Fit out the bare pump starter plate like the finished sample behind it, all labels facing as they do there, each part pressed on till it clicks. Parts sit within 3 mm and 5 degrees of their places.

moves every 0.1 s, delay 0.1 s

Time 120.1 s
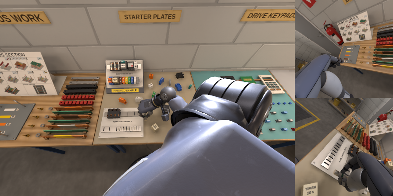C557 R494657317500600500400500497001t515536624i516559625m507545563r490543556l478542551e572622263 L358573247500600500570500428096t515512623i521394624m504394625r487393622l472396602e382575168 E456557

R448499511e469512534
R449500511e463510530
R449500510e465507533
R449500510e464504531
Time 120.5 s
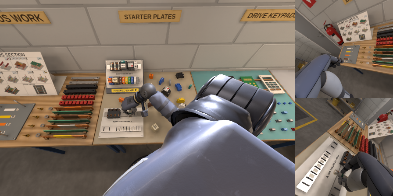C557 R472657322500600500400500497001t515536624i516559625m507545563r490543556l478542551e557628277 L358573247500600500570500428096t515512623i521394624m504394625r487393622l472396602e382575168 E456557

R449501511e464501531
R449503511e464498529
R452507510e469495529
R458510508e473494525
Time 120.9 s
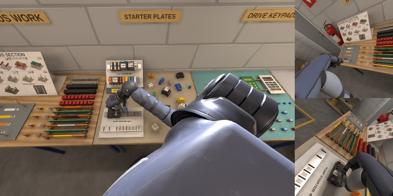C557 R450658326500600500400500497001t515536624i516559625m507545563r490543556l478542551e542629291 L358573247500600500570500428096t515512623i521394624m504394625r487393622l472396602e382575168 E456557

R471513506e481495515
R484514503e491497509
R494509501e498498505
hold
